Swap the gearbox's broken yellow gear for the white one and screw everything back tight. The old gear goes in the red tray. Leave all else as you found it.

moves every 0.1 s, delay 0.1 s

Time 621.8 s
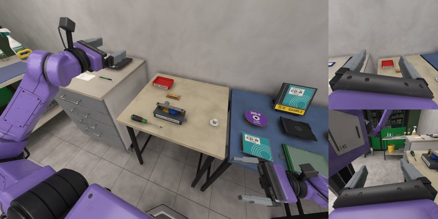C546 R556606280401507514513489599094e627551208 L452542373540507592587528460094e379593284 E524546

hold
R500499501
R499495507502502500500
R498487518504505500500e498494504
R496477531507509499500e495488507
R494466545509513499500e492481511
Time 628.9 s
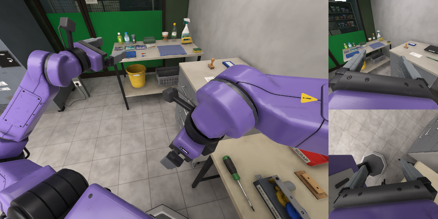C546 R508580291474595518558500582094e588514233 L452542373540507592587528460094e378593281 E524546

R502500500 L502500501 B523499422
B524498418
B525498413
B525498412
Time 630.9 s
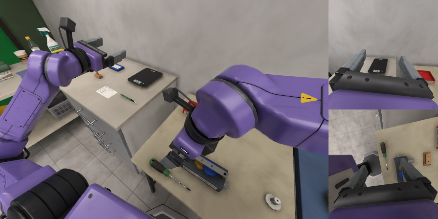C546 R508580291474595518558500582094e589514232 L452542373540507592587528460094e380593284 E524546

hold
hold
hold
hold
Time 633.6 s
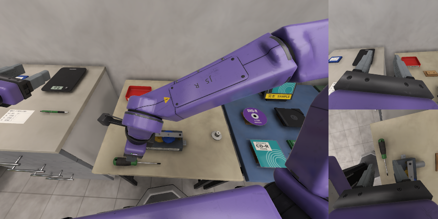C552 R473607287469595501504500600052e566516288 L402560333502527596596526491060e368585213 E492552

R499563500e459507507 L557546510487516497500
R499552499e463506503 L558544508488517496500
R499533500e475504501 L560542506489518496500
R500517500e487502500 L561540504490519495500
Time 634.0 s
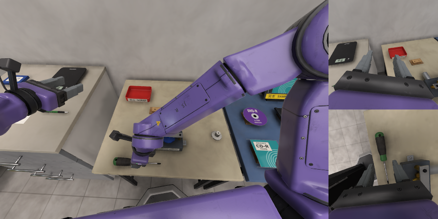C552 R473627287469595501504500600052e553518291 L421575336520539590593520470060e367578218 E492552

Re495499499 L563537503491520495500
L564535501491520494500
L565533500492520493500
L563530499493520493500
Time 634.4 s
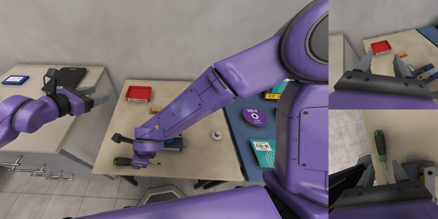C552 R473630287469595501504500600052e549519291 L441587337541547578585511449060e366569227 E492552

L556523499495518493500
L546517499497515494500
L529509499498510495500
L515504499
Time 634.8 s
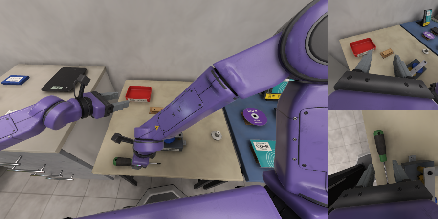C552 R473630287469595501504500600052e549519291 L459595337558548566575501433060e368560239 E492552

hold
hold
hold
R497509500500499501500
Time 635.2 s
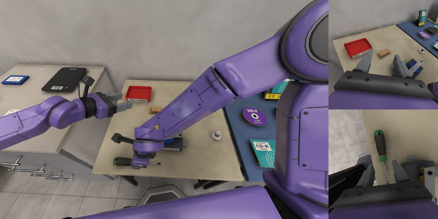C552 R473630287469595501504500600052e550519291 L461596337561547564573500431060e369559242 E492552

R493518501
R490525501
R489527501
R491525500
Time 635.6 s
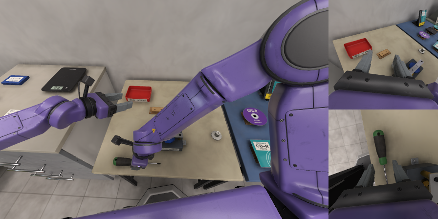C552 R470635287468595501503500600052e545520292 L461596337561547564573500431060e369559242 E492552

R493521500
R496514500
hold
hold
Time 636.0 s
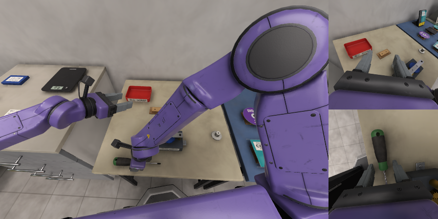C552 R468642287468595501503500600052e537523292 L461595337561547564573500431060e369559242 E492552

hold
R500500500
R500500500500500500460
R500500500500500500460
R500500500500500500468
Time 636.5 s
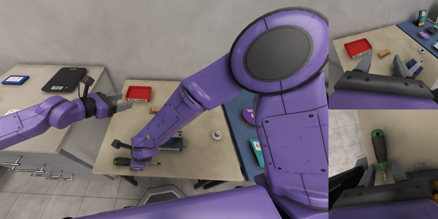C552 R468642287468595501503500600032e536523291 L461595337561547564573500431060e369559242 E492552

hold
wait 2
R505486501 L512499503504500497500
R511472504500499500500e535492506 L526498505507500494500
R517461514500496500500e555496514 L540497507511500491500
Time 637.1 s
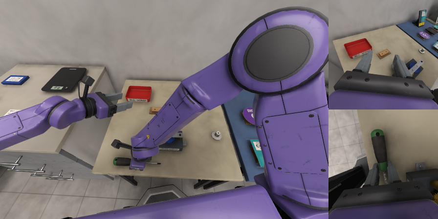C552 R469640288468595501503500600026e540522292 L462595337561545565573500431060e370559244 E492552

R522460523499492500500e565504521 L547495507512500489500
R524464536498488500500e569516526 L545494506512500488500
R524470546498485500500 L537493506511500488500
R524475554498483500500 L525494504509500491500
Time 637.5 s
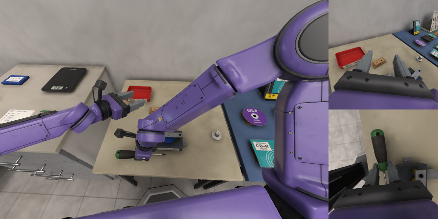C552 R475628295468595498494500600026e561525299 L476594340565530570573501431060e372568256 E492552

R525478557498482501500
R525479559498482501500
R527474570497485502500 L501499497502500499500
R501500501499500500500 L502501502499500501500 B500500500
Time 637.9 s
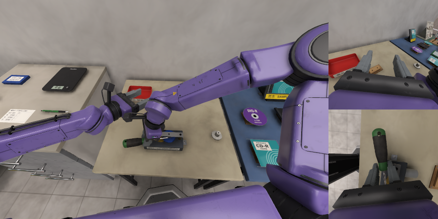C552 R481624306469595491475501597026e571531305 L482593342567522571573500431060e374572261 E492552

L501502504499500501500
R501501501
R501501501499501499500 L499501501
hold
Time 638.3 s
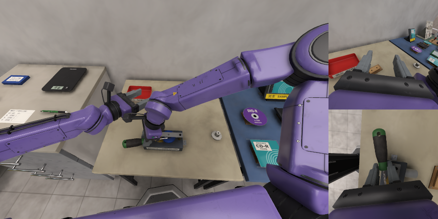C552 R480624304469595490475502597026e570531304 L481593341567523570572500431060e373572259 E492552

R501501501
R504500491
R508498477
R519486473500500500500
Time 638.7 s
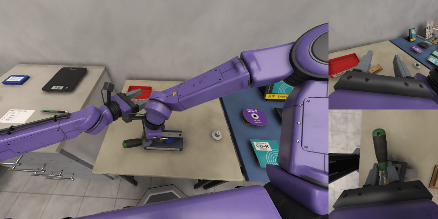C552 R480624303469595490475502597026e570531303 L481593341567523571572500431060e373572259 E492552

R531471478500498501500
R540462497499495501500e556497478
R544463516499492501500e558507480
R539472536498489501500e547516489
